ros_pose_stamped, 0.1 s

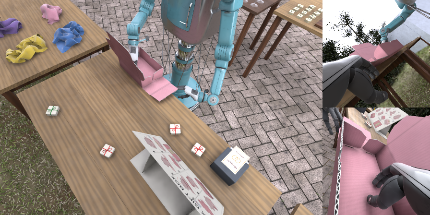R 433 -40 797, 1 1 -100, 70 71 1, 31, tips 15 26 123, 22 71 125, 4 72 125. L 336 260 733, 44 -64 -63, -35 53 -77, 47, tips 15 -16 124, 21 -78 126, 4 -78 125. Base. Camera 920 717 1669, -39 -39 -83, -75 65 4
right_pose: {position: {x: 0.4327, y: -0.0403, z: 0.7970}, orientation: {x: 0.380, y: 0.925, z: 0.006, w: 0.005}}
right_gripper: {position: 0.0310}
right_thumb: {thumb_x: 0.0147, thumb_y: 0.0259, thumb_z: 0.1233}
right_index: {index_x: 0.0217, index_y: 0.0715, index_z: 0.1251}
right_middle: {middle_x: 0.0044, middle_y: 0.0724, middle_z: 0.1250}
left_pose: {position: {x: 0.3361, y: 0.2603, z: 0.7326}, orientation: {x: -0.263, y: 0.864, z: -0.410, w: 0.127}}
left_gripper: {position: 0.0471}
left_thumb: {thumb_x: 0.0148, thumb_y: -0.0158, thumb_z: 0.1243}
left_index: {index_x: 0.0208, index_y: -0.0779, index_z: 0.1258}
left_middle: {middle_x: 0.0040, middle_y: -0.0780, middle_z: 0.1253}
base: {forward: 0.0000, left: 0.0000, turn_left: 0.000}

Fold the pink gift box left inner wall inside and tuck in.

right_pose: {position: {x: 0.4273, y: -0.0434, z: 0.7829}, orientation: {x: 0.378, y: 0.926, z: 0.001, w: 0.001}}
right_gripper: {position: 0.0460}
right_thumb: {thumb_x: 0.0157, thumb_y: 0.0109, thumb_z: 0.1253}
right_index: {index_x: 0.0217, index_y: 0.0729, index_z: 0.1261}
left_pose: {position: {x: 0.3379, y: 0.2543, z: 0.7597}, orientation: {x: -0.255, y: 0.865, z: -0.414, w: 0.125}}
left_gripper: {position: 0.0468}
left_thumb: {thumb_x: 0.0149, thumb_y: -0.0154, thumb_z: 0.1243}
left_index: {index_x: 0.0208, index_y: -0.0779, index_z: 0.1257}
left_middle: {middle_x: 0.0042, middle_y: -0.0775, middle_z: 0.1253}
base: {forward: -0.0001, left: 0.0000, turn_left: 0.000}
